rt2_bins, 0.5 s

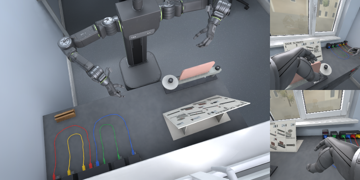R 521 -248 202, 13 72 -68, 98 -18 0, 31, tips 13 9 104, 13 69 105, 5 37 62, -8 34 56, -18 33 50. L 423 240 366, -7 -70 -71, -100 10 0, 40, tips 12 -13 105, 17 -66 106, 3 -65 105, -10 -66 102, -23 -67 92. Base. Camera 914 -230 1135, -38 5 -92, 29 96 -6

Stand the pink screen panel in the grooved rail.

1 128 128 128 128 128 128 158 128 128 128 128 128 128 128 128 128 128 128 128 128 128 128 128 128 128 128 128 128 127 128 128 128 128 128 128 128 128 128 128 128 128 128 128 128 128 128 128
